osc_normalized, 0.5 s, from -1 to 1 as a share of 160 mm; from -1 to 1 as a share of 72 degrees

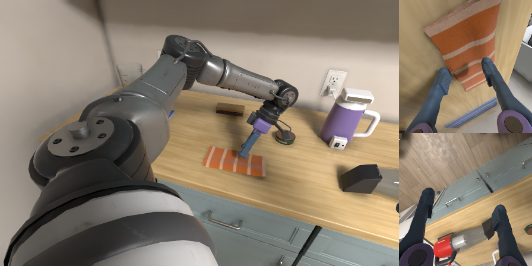R 442 56 1106, 0 0 -100, 0 100 0, 100. L 442 492 918, -45 3 -89, -67 -67 31, 55. Camera 77 79 1386, 34 72 -60, 90 -43 0

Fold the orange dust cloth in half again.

[0.000, 0.000, 0.000, 0.000, 0.000, 0.000, -1.00, 0.008, 0.030, 0.138, 0.080, -0.100, 0.047, -0.11]
